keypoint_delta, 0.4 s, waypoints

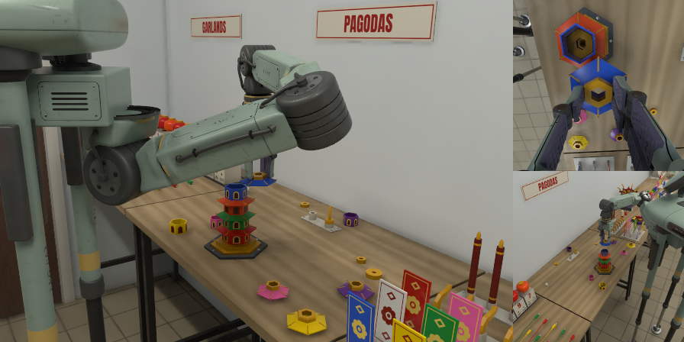R 6 295 1068, 1 100 0, 86 -1 51, 35. Base. Camera 507, 0 27 96, 100 -1 0

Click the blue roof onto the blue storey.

R450504530529499517468499483 B500500500
